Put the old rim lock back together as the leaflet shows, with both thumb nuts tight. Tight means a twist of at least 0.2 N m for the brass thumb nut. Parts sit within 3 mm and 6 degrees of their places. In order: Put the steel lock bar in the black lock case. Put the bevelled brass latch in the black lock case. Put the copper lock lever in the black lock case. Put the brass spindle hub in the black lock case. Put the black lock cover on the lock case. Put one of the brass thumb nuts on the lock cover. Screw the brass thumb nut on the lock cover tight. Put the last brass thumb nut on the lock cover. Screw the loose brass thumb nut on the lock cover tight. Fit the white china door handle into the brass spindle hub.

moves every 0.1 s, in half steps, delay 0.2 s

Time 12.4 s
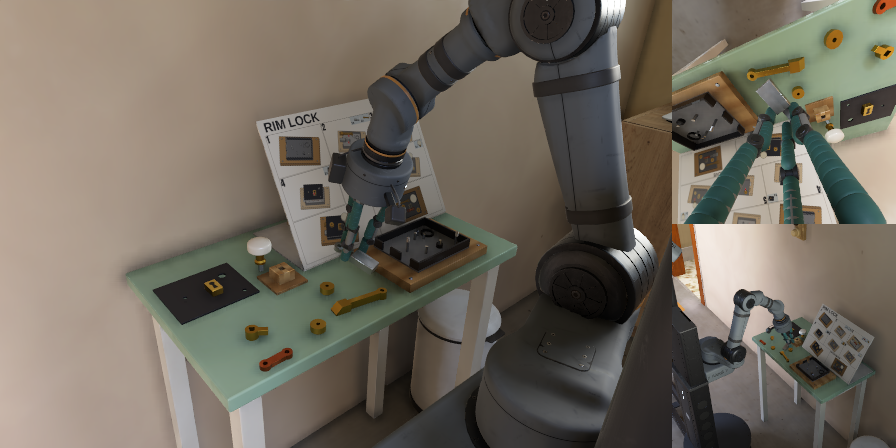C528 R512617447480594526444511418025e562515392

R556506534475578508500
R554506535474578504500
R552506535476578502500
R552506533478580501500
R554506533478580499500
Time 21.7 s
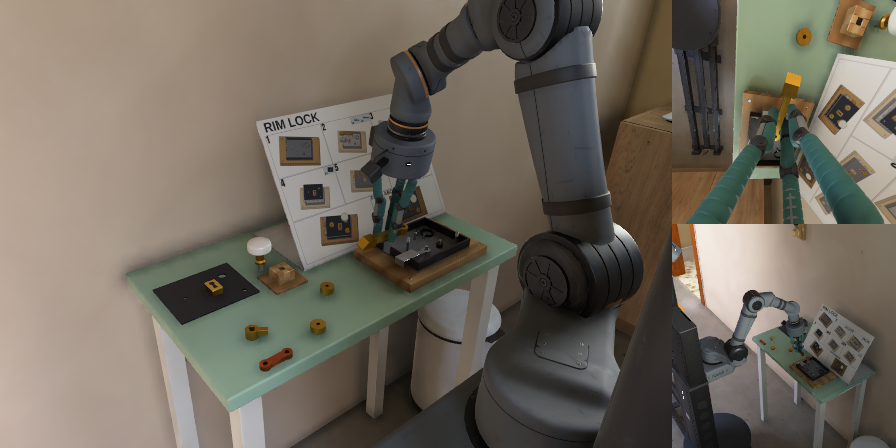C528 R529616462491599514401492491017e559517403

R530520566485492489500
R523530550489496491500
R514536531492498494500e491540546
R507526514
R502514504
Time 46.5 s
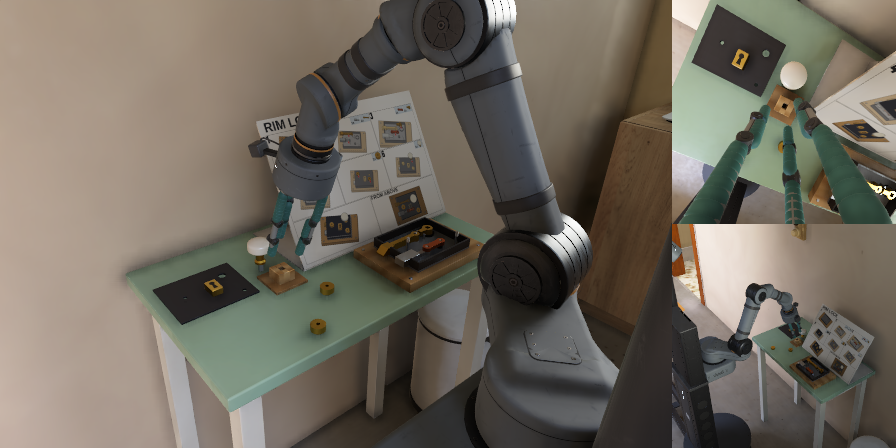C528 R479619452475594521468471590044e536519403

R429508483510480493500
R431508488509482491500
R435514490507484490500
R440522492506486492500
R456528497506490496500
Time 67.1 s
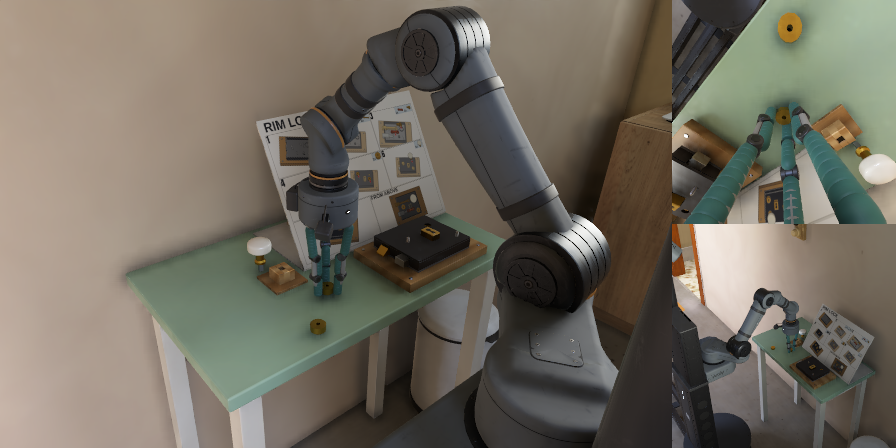C528 R500637446500600500422500437025e534527413

R502454500500498500500
R508428504502490500500
R513414509504478502500
R529428518510458503500
R544456529516438503500
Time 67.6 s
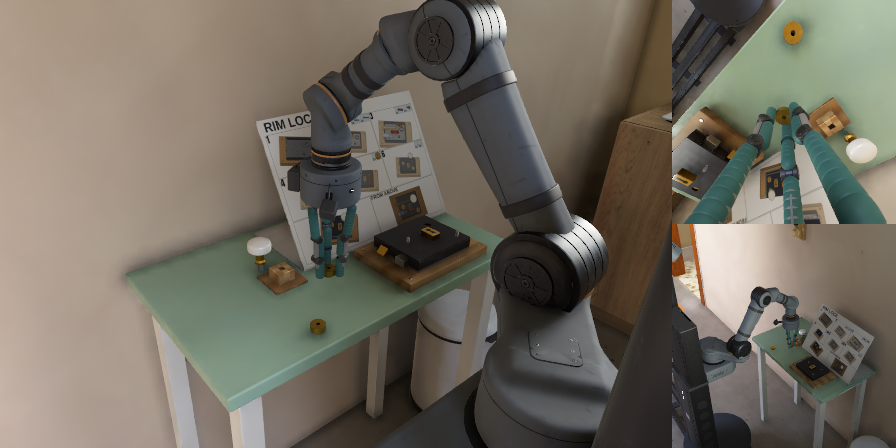C528 R501625447499600501426500433025e537524410

R552480535520426503500
R554492535520424501500
R554498537518422497500
R554500539515420491500
R554504539507420486500
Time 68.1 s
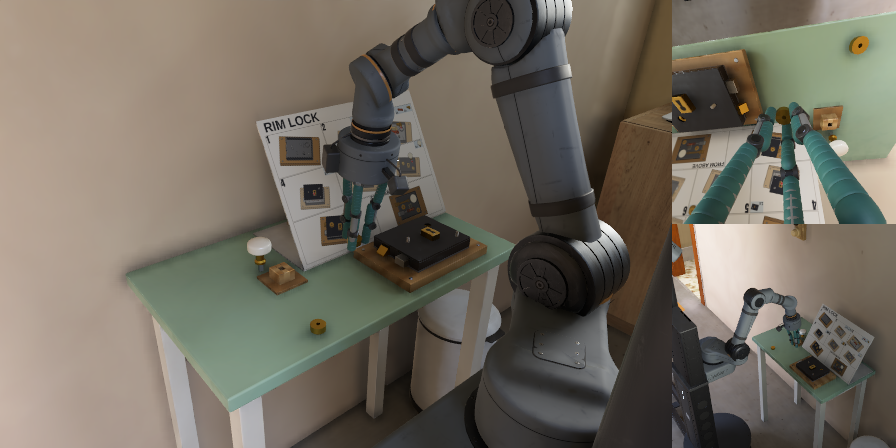C528 R514616455491599514480512403025e552518403

R552506539501422484500
R550508539497422482500
R550510539493424482500
R546510537489428485500
R540512533489436487500
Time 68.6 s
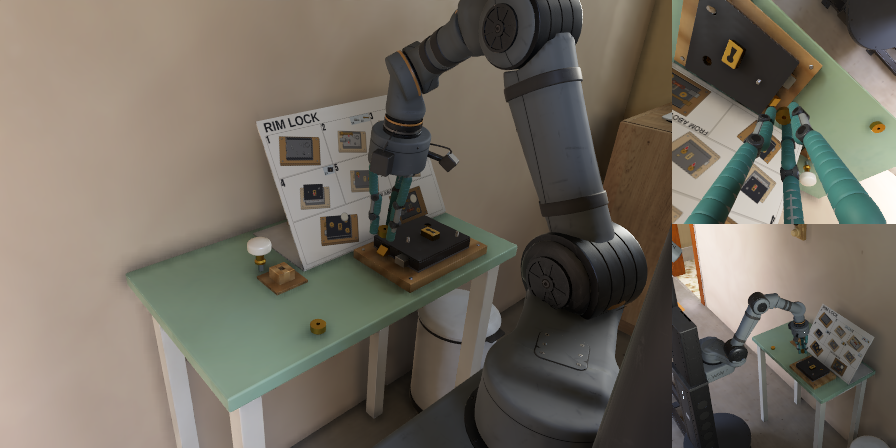C528 R529618466494599510553512416025e558520409

R531512524493454492500
R517512513496472494500
R508508506500484496500
R502504502
R500502500500498500500
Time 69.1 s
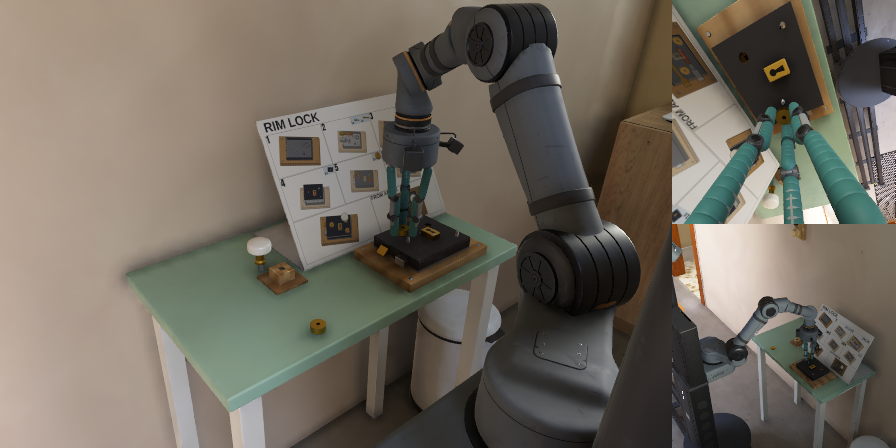C528 R537621473500600500585500447025e557527420

R502502500
hold
R500500500
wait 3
R502500500
R506500502
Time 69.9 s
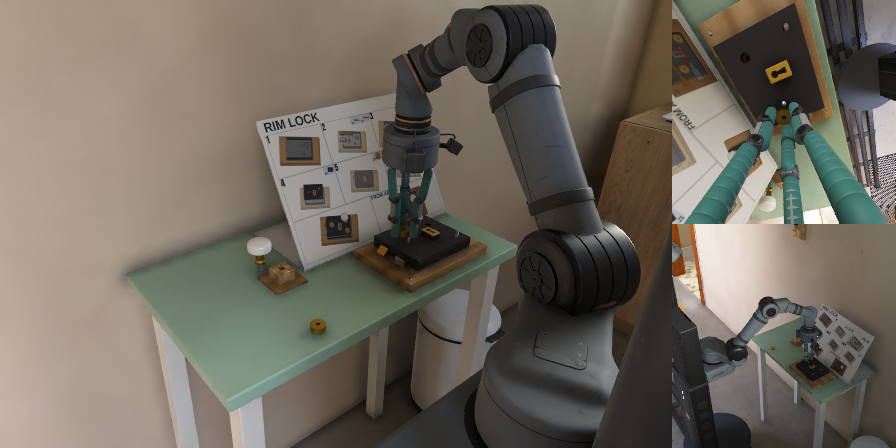C528 R537621473500600500586500448025e556527421

R510500505
R512500505
R510500503
R506502502
R502504500
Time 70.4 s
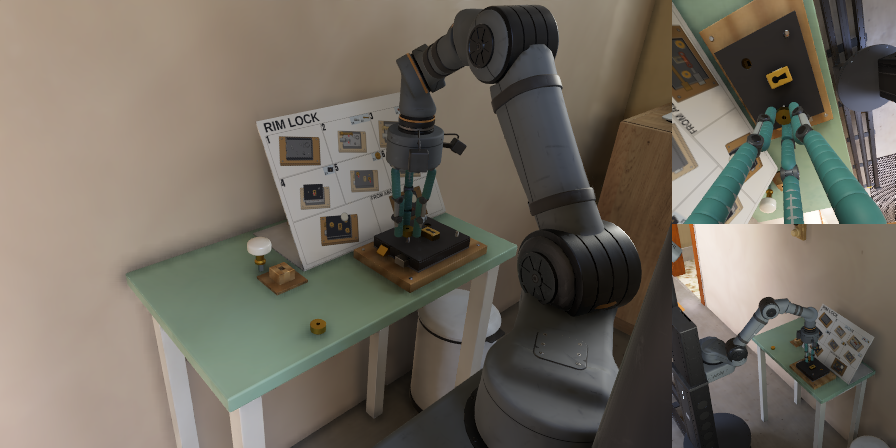C528 R539622474500600500586500448025e557527421

R500506500
R500508500
R500508500
R500510500
R500510500
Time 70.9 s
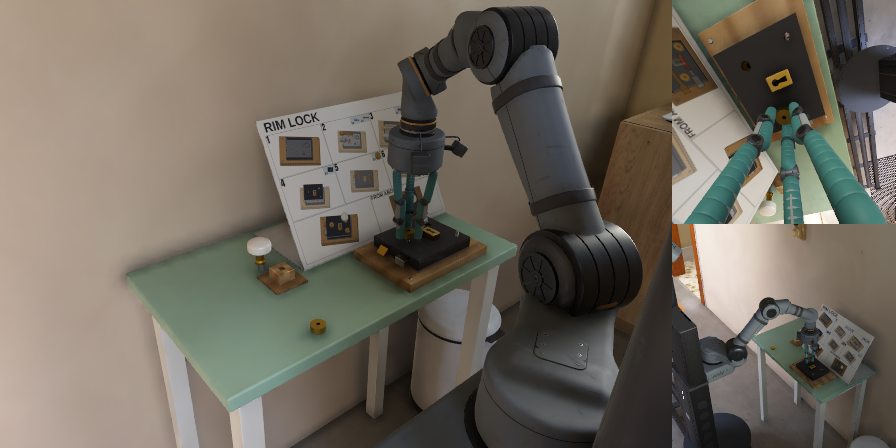C528 R540623474500600500586500448025e558528422

R500508500
hold
R498504500500500502500
hold
hold
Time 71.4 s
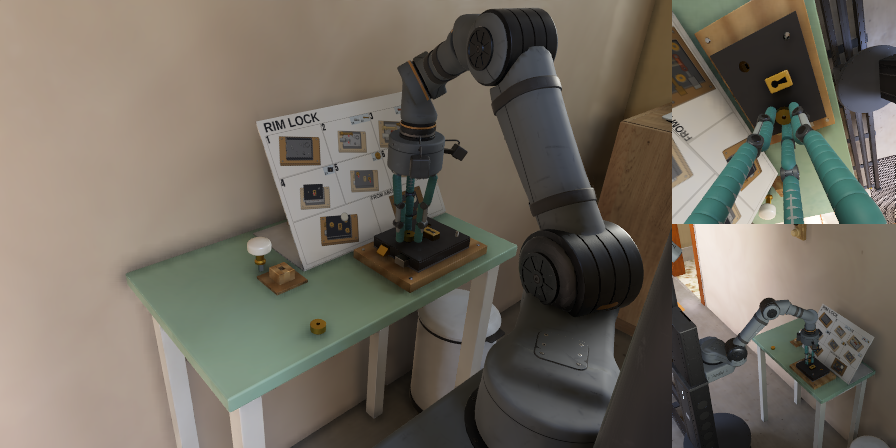C528 R540625474501600500586500448025e558528422

R498502500500546502500e506504500
R498502500500592502500
R498500500500608502500
R498500500500608502500
R498500500500608502500
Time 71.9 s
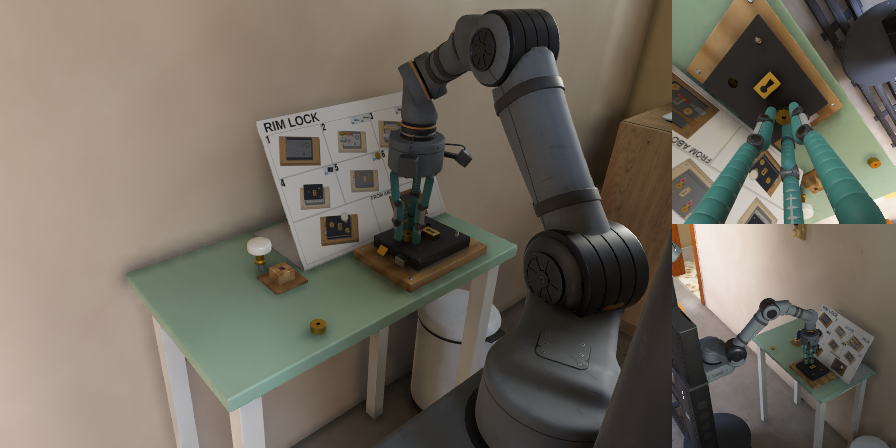C528 R540625474500600500555500417025e558529422

R498500500500608502500
R498500500500608502500
R498502500500608502500e502502500
R498500500500608502500
R498500500500610502500
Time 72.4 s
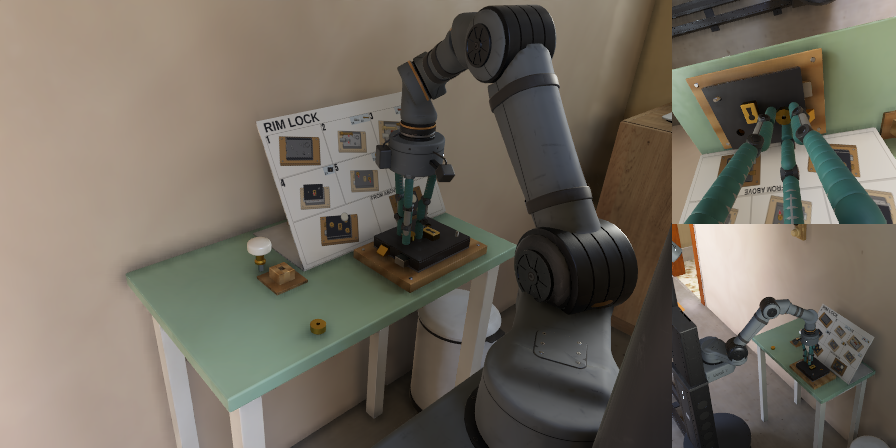C528 R540625474501600500457500410025e557527422

R498500500500608502500
R498500500500608502500
R498502500500608502500
R498502500502610502500
R498502500502608502500e504500498
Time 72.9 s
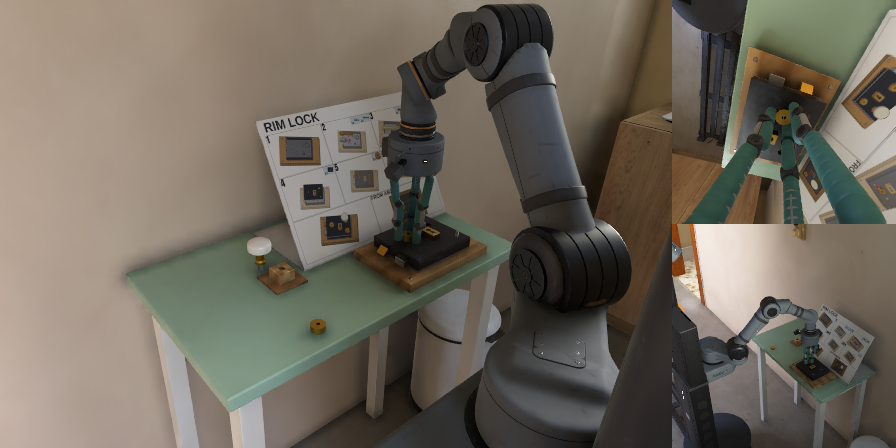C528 R540625474501600500400501492025e556527423

R498500500500608502500
R498500500500608502500
R498502500500608502500
R498502500500608502500
R498502500500610502500
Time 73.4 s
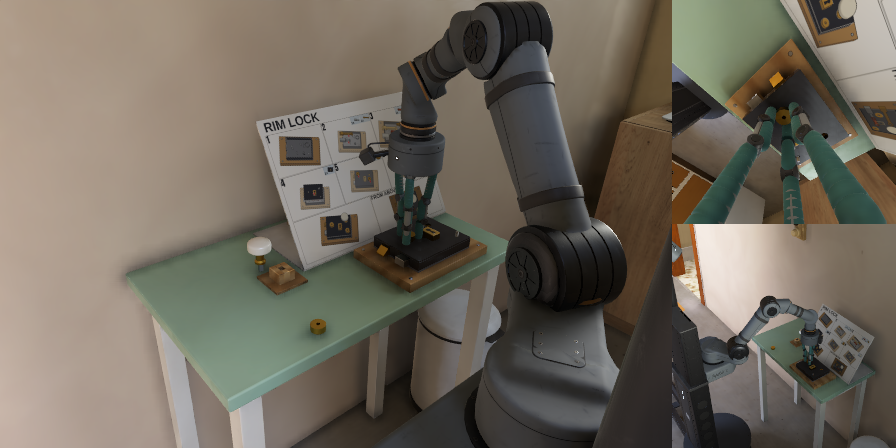C528 R540625474500600500442500582025e556526422

R498502500500610502500
R498500500500608502500
R498502500500608502500
R498502500500610502500e500500500
R498502500500608502500
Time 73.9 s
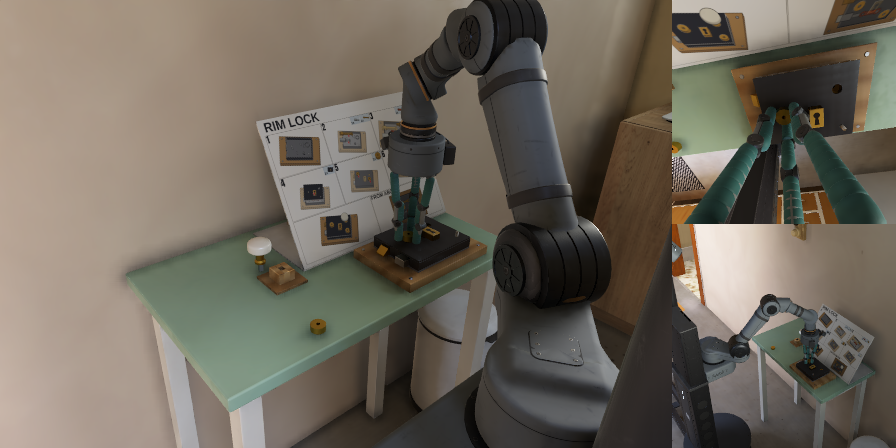C528 R540625474500600500541500591025e554525422

R498502500500604502500
R498502500500588502500
R498502500500566500510
R498502500500538500509
R500500500500518502500
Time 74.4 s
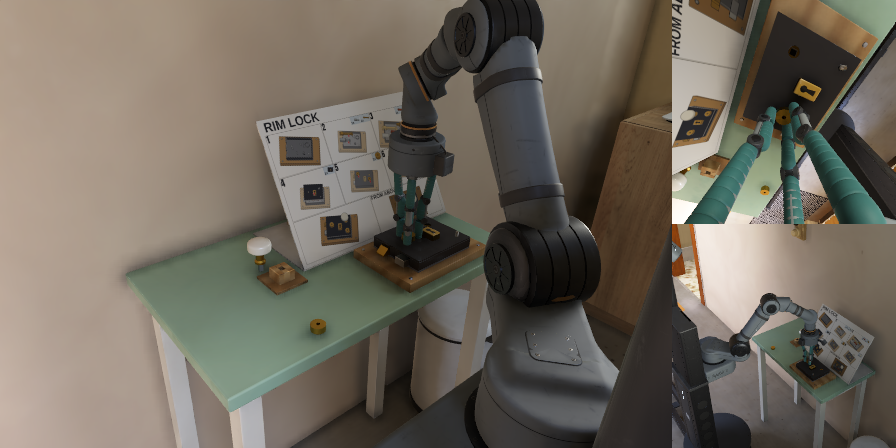C528 R540625474500600500597500522025e553524422

hold
hold
hold
hold
hold
hold
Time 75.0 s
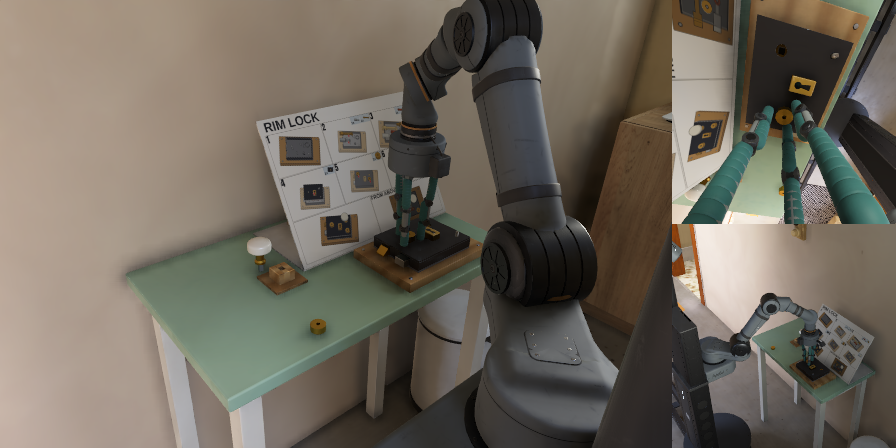C528 R540625474500600500600500509034e552524422

R500500500500454498500
R500500500500408498500
R500500500500394500500
R500500500500392500500
R500500500500392500500e512506501
R500500500500392500500
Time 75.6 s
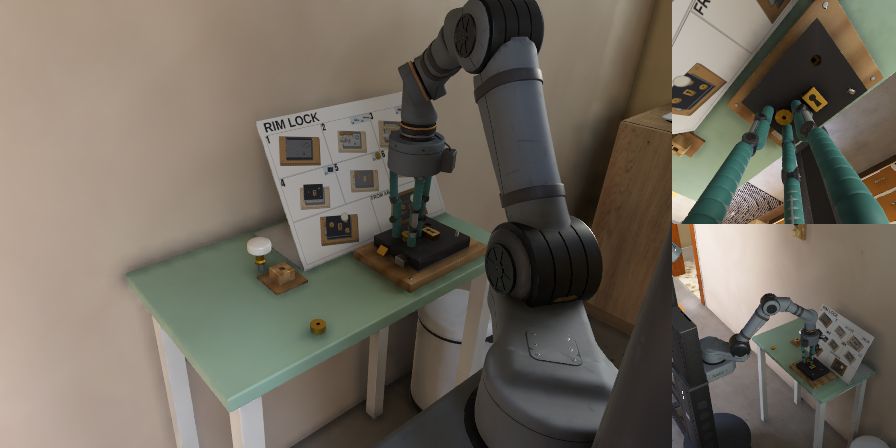C528 R540625474500600500574500568034e553525422

R500500500500392500500
R498500500500392500500
R498500500500392500500
R502500500500394500500
R502500500500394500500
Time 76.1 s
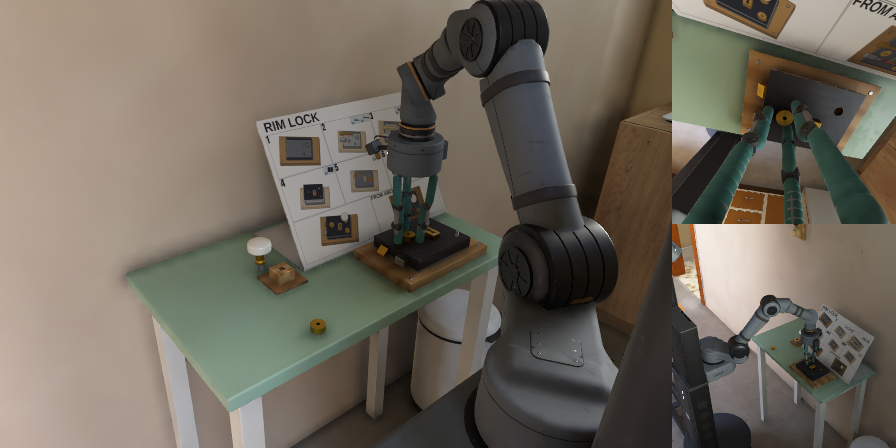C528 R540625474500600500479500598034e555526422

R500500500500392500500
R500500500500392500500
R500502500500392500500
R500502500500392500500e508508501
R500500500500392500500
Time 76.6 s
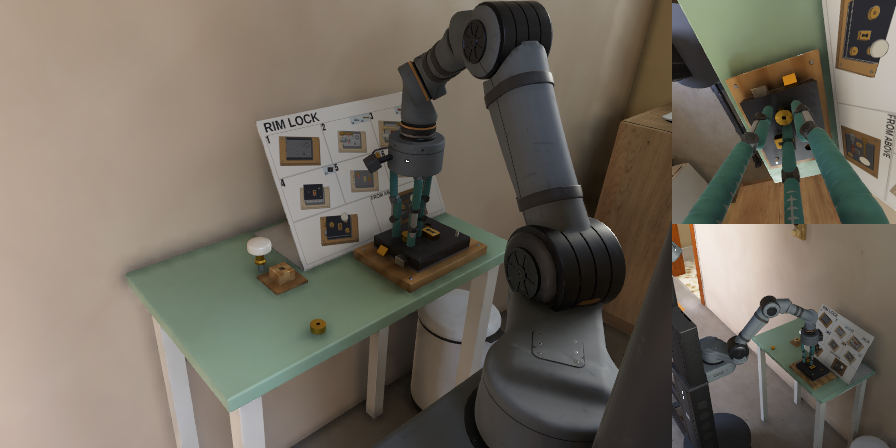C528 R540625474500600500406500533034e556526422

R500498500500392500500
R498500500500394500500
R500500500500394500500
R502500500500392500500
R500500500500392500500
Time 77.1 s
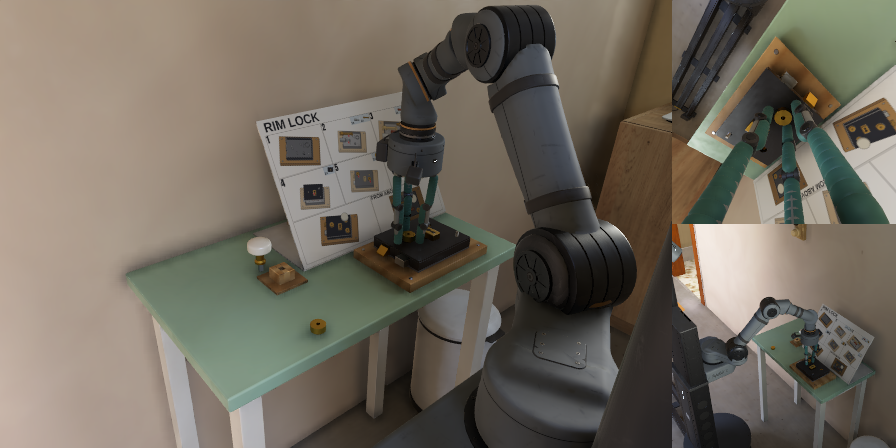C528 R540625474500600500423500436034e557527422

R500500500500392500500
R500500500500392498500
R500500500500392498500
R500500500500392500500
R500500500500392500500e508506497
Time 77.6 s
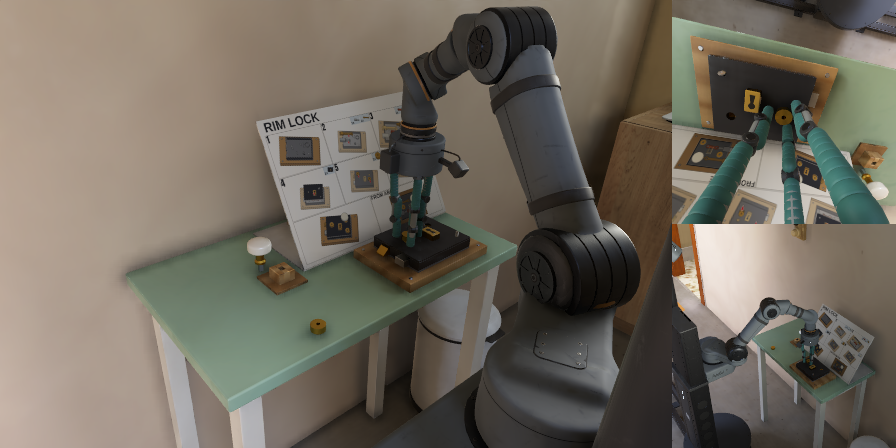C528 R540625474500600500515500401034e557528422

R500500500500394500500
R500500500500400500481
R500502502500434500500
R500502500500474500500
R500500500500494500500
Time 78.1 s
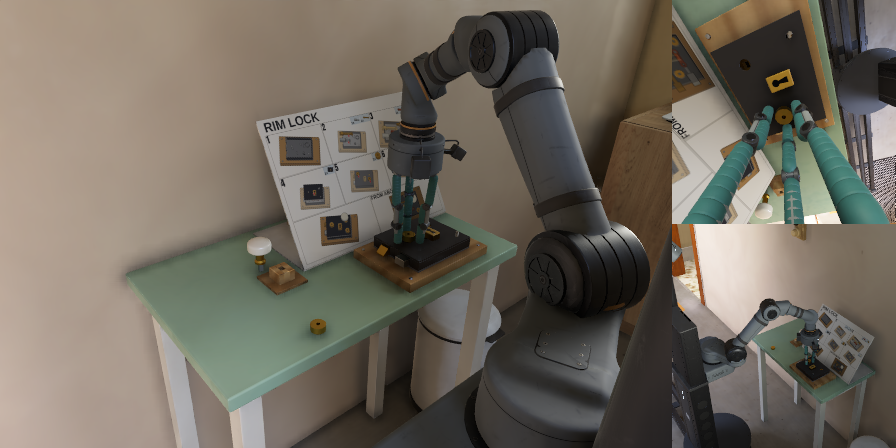C528 R540625474500600500590500457032e558529422

hold
hold
hold
hold
R498498500502546500500
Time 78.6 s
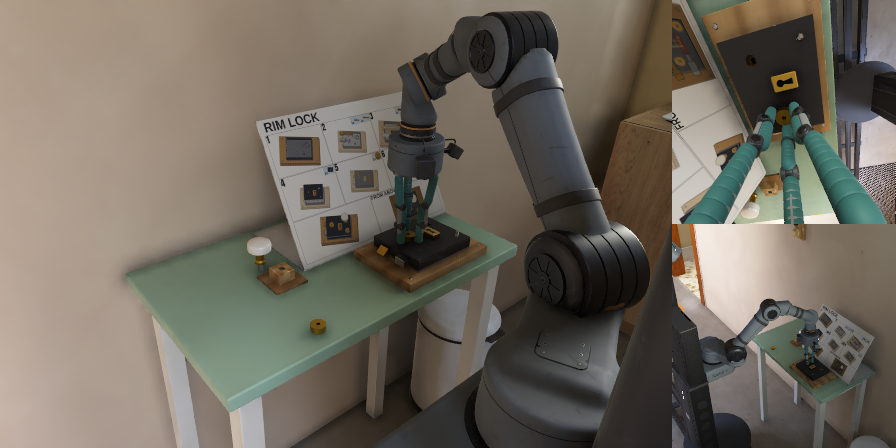C528 R540625474500600499593499462025e558529423

R498498500500592500500
R498498500500608502500
R498498500500610502500
R498498500500610502500
R498498500500608502500e502500500
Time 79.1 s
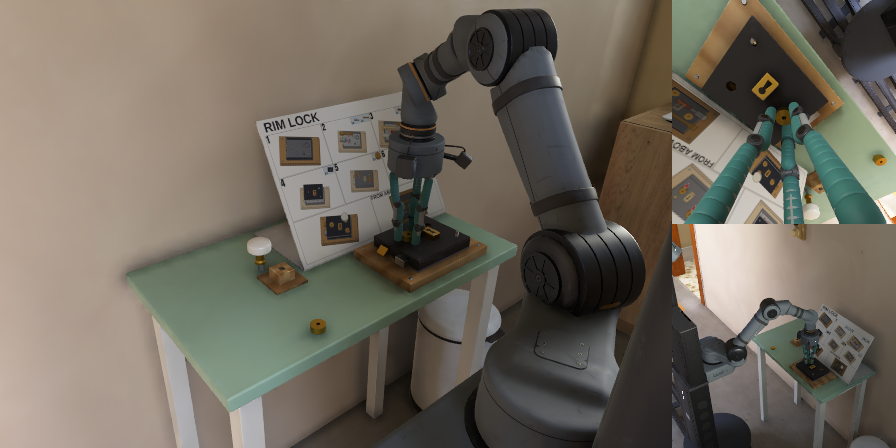C528 R540625474500600500550500414025e558528422

R498498500500608502500
R498498500500608502500
R498498500500608502500
R498498500500608502500
R498498500500608502500
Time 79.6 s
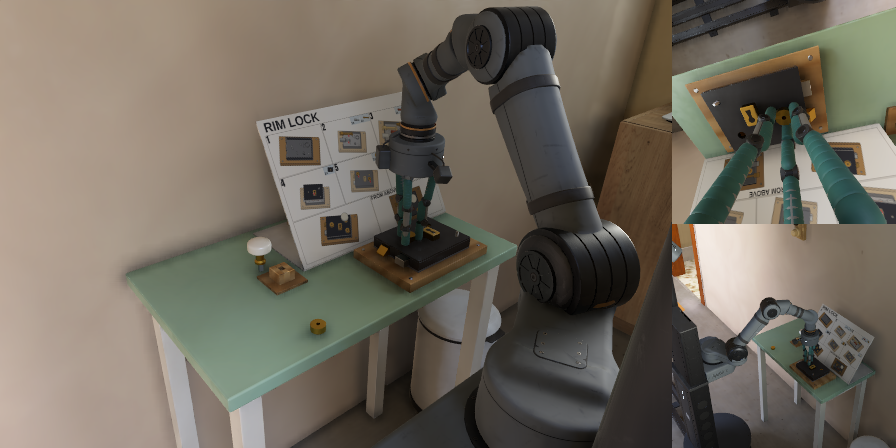C528 R540625474500600500451500413025e557528422

R498498500500610502500e504500498
R498498500500610502500
R498498500500608502500
R498498500500608500500
R498498500500608500500
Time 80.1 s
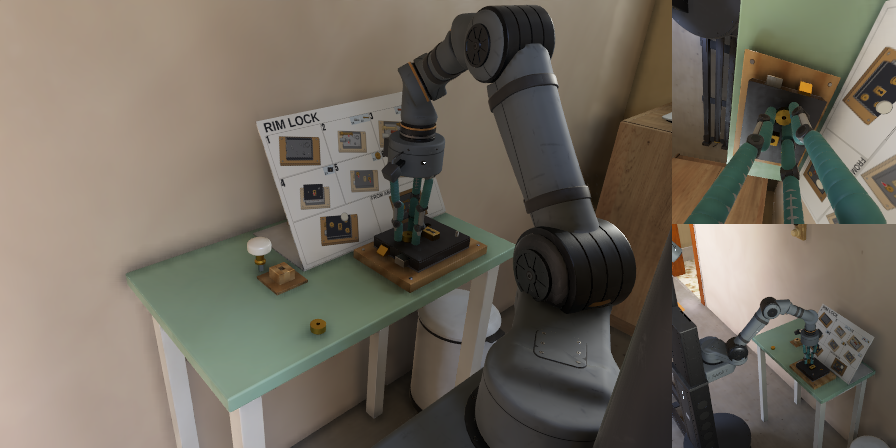C528 R540625474500600500400500498025e557527423

R498500500500608500500
R498500500500608500500
R498500500500608500500
R498498500500608500500e502500498
R498500500500608500500
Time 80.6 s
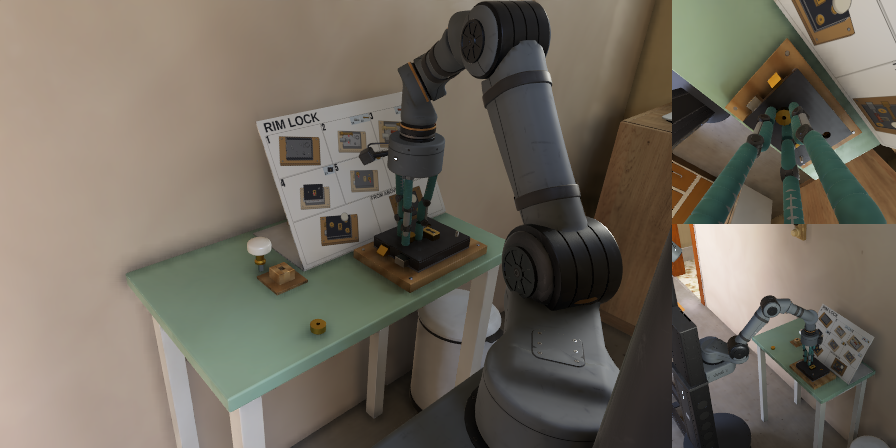C528 R540625474500600500447501585025e555526423

R498500500500610502500
R498500500500610500500
R498500500500608500500
R498500500500608500500
R498500500500608500500
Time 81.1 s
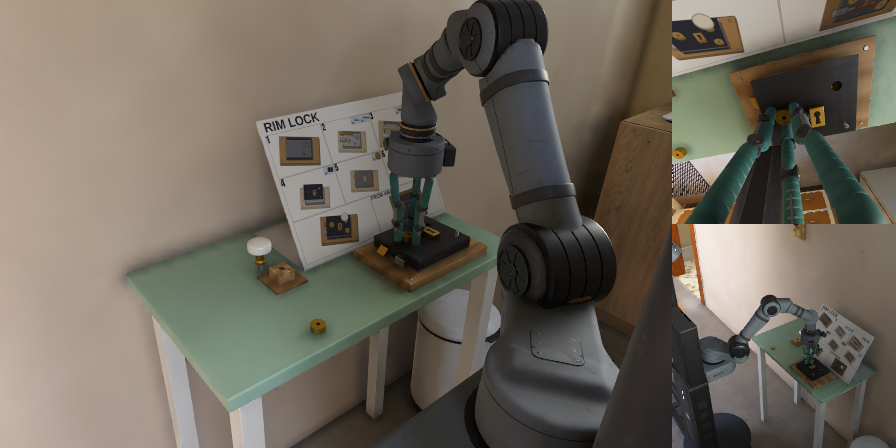C528 R540625474500600500546500589025e555526423

R498500500500604500500
R498500500500594500510
R498500500500560500509
R498500500500524500500
R502500500500506500500
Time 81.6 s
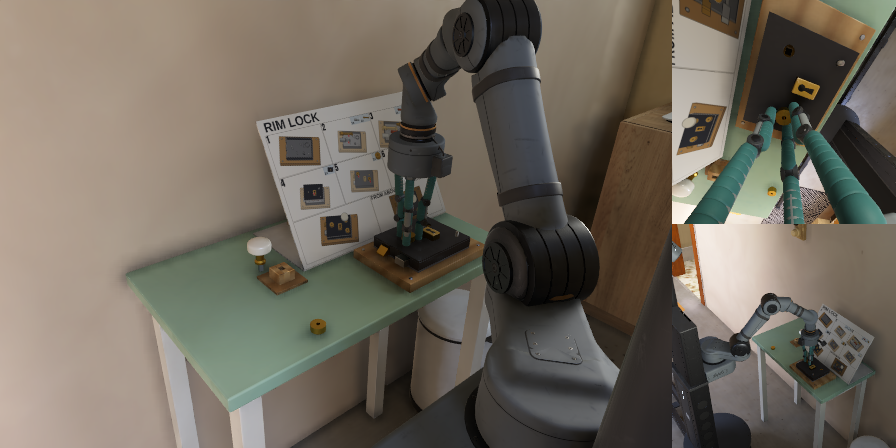C528 R540625474500600500599500515026e552524423

hold
hold
R500500500500500500500
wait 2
R500500500500454500500
R500500500500408500500e512506499
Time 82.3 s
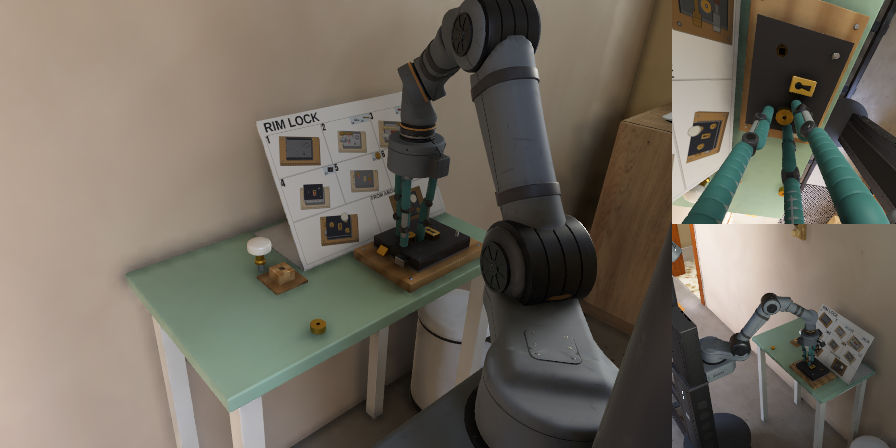C528 R540625474500600500600500509034e552524423

R500500500500394500500
R502500498500392500500
R500500500500392500500
R500500500500394500500
R500500500500392500500
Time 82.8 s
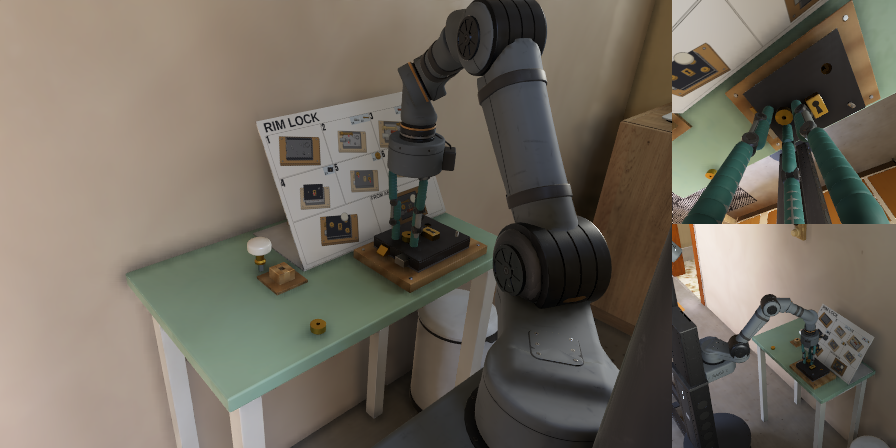C528 R540625474500600500558500582034e554525423

R500500500500392500500
R498500500500392500500
R500500500500392500500
R502500500500394500500
R500500500500394502500e512506499
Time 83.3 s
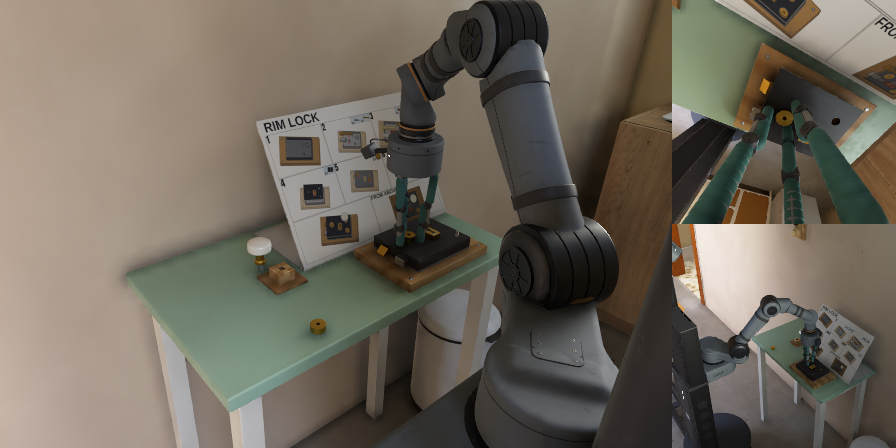C528 R540625474501600500460500591034e555526423

R500500500500392500500
R500500500500392500500
R498500500500392500500
R500500500500392500500
R502500500500392500500
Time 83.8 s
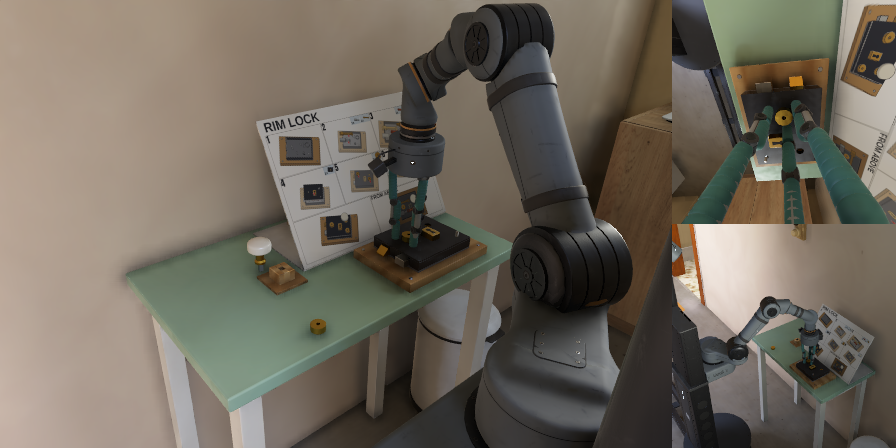C528 R540625474500600500401500513034e556527422

R500500500500394500500
R498500500500392500500
R500500500500392500500
R502500500500392500500
R502500500500394500500e506506500
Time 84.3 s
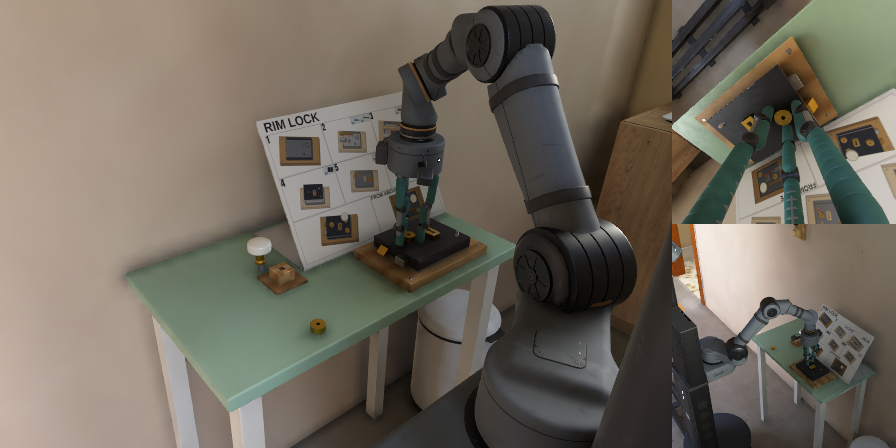C528 R540625474500600500438500421034e557527422

R500500500500392498500
R500500500502392498500
R498500500500392500500
R500500500500392500500
R500500502500392500500
